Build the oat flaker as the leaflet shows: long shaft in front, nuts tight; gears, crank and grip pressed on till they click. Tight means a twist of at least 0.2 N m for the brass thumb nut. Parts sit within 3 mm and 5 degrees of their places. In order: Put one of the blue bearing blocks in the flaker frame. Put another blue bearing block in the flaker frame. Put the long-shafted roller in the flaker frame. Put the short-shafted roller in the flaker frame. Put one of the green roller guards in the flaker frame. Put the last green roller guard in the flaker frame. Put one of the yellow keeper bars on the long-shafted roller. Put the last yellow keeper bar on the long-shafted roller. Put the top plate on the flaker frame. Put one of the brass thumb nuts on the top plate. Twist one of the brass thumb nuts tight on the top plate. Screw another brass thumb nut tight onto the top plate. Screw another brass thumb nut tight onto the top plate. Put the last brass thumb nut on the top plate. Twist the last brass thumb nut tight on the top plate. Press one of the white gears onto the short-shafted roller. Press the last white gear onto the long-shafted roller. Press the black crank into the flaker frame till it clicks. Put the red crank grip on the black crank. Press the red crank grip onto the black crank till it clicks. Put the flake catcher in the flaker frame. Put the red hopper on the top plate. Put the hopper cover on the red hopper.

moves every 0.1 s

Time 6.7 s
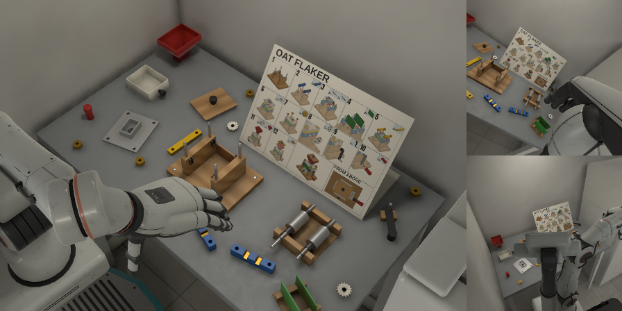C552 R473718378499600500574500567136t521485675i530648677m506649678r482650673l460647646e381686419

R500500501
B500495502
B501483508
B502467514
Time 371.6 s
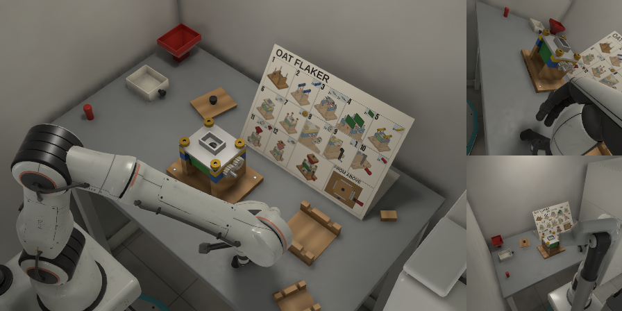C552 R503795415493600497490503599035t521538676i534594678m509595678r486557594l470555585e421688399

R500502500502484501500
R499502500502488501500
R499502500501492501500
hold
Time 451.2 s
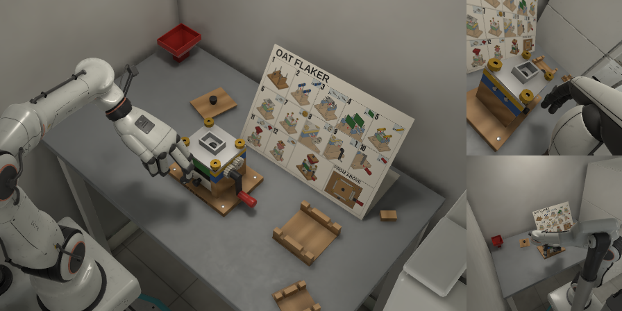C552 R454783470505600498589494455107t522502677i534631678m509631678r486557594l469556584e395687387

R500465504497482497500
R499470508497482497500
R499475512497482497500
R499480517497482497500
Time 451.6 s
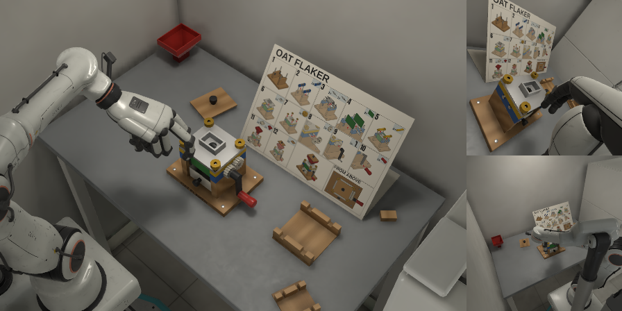C552 R454769473511599495598489482107t522502677i534631678m509631678r486557594l469556584e394689378

R500484521498482497500
R500488526498482497500
R500493529498482497500
R499496534498482497500
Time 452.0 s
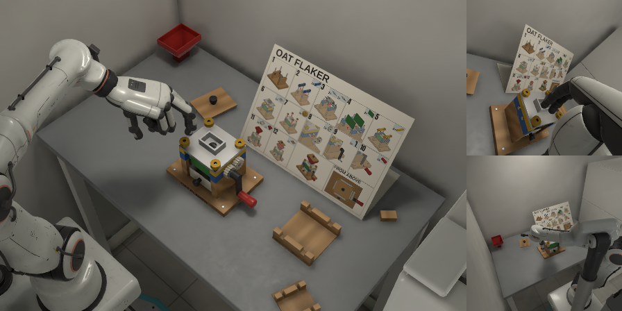C552 R454764485517598494598484510107t522502677i534631678m509631678r486557594l469556584e395688379

R499499536498482498500
R500500538499482498500
R500500538499482497500
R499500536499482497500
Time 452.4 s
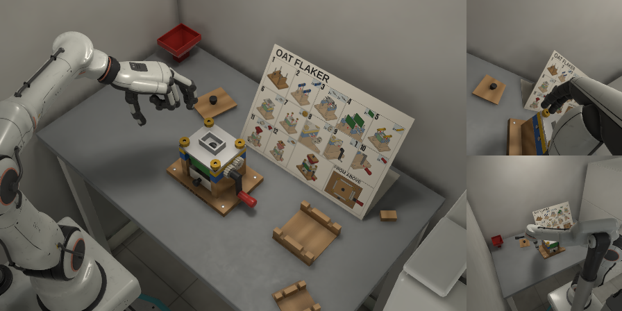C552 R454764501522597495591481537107t522502677i534631678m509631678r486557594l469556584e397687386

R499500536499482497500
R500499537500482497500
R500499538499482498500
R500500537499482498500
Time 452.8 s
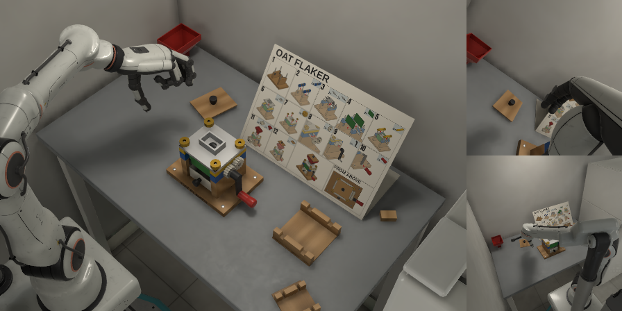C552 R453764515527596497579480558107t522502677i534631678m509631678r486557594l469556584e398686395

R500500536499482498500
R500500537500481497500
R500499537500481497500
R500500536499482498500
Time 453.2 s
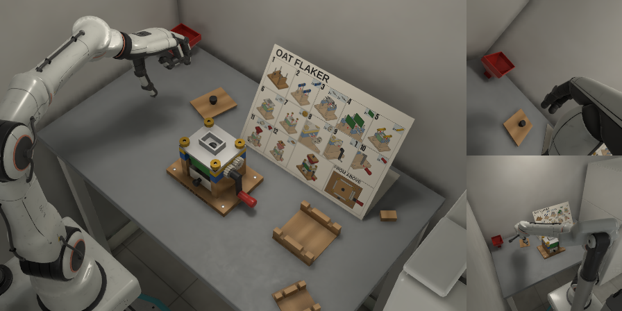C552 R453764534531595502556480580107t522502677i534631678m509631678r486557594l469556584e399685403

R500499536499482498500
R501500537499482497500
R501499535500482498500
R501499536500482498500
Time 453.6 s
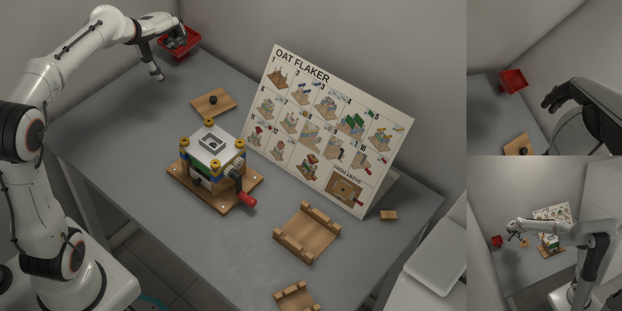C552 R453764549533594506535482592107t522502677i534631678m509631678r486557594l469556584e402686414

R501499536499482498500
R501500536499482498500
R501499536499482498500
R500499536499482498500
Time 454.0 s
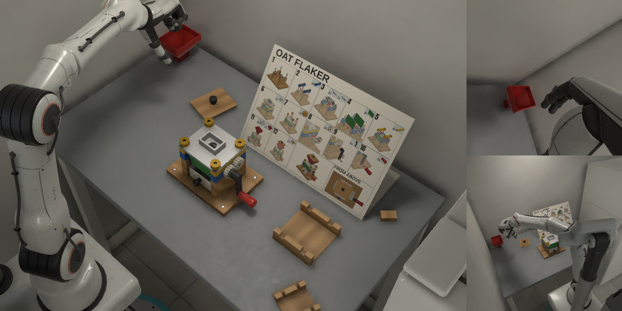C552 R452764565534593512508485599107t522502677i534631678m509631678r486557594l469556584e406689427

R500499537499482498500
R501500537499482498500
R501500535499482498500
R501499535500482498500
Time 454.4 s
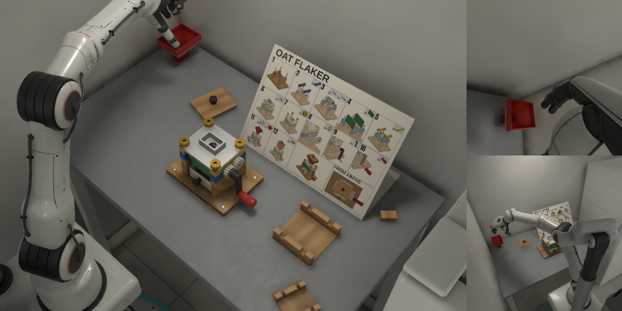C552 R452764584534592517477490597107t522502677i534631678m509631678r486557594l469556584e412696442

R501499536499481498500
R501501534499482498500
R501504532499482499500
R500512523499482499500
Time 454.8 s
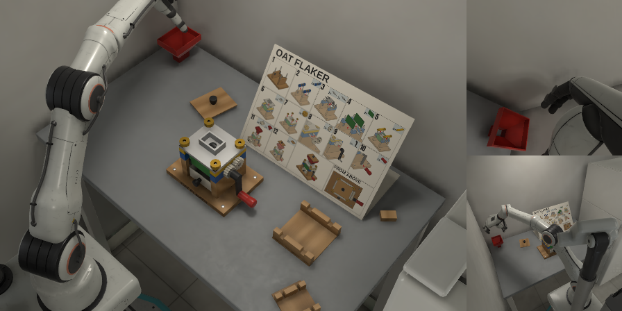C552 R452764599532592524451495587107t522502677i534631678m509631678r486557594l469556584e419709459

R501520515499482498500
R501528507499483498500
R502532502498484498500
R501530499498488499500
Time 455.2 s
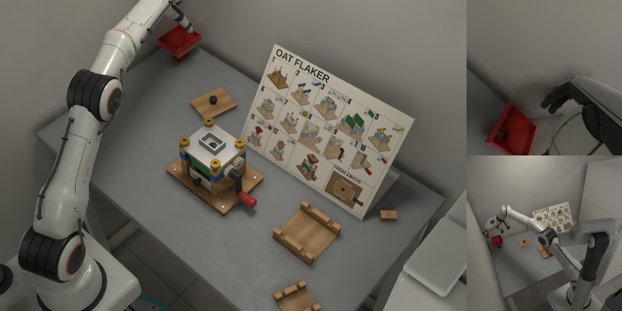C552 R452776604529591529430500572107t522502677i534631678m509631678r486557594l469556584e424720468

R501525498499492500500
R500513498
hold
R500499499500500500500
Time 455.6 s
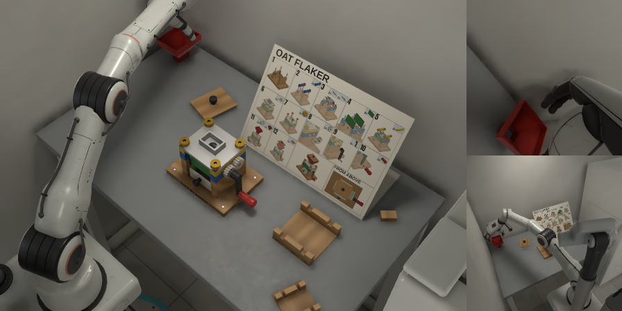C552 R452783604527591530425500566107t522502677i534631678m509631678r486557594l469556584e426722469

hold
hold
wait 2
R500498498
hold
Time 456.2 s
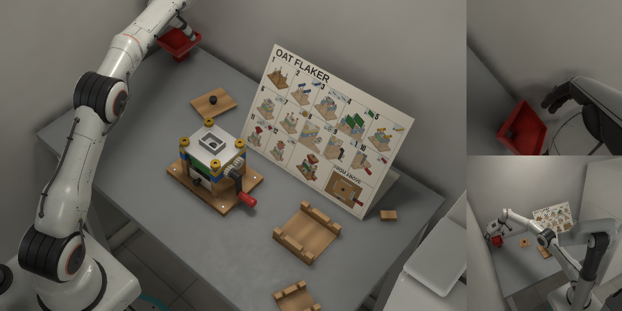C552 R452783604527591530425501566107t522502677i534631678m509631678r486557594l469556584e426723470

R500498498
R500498498
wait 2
R500507498
R500514498
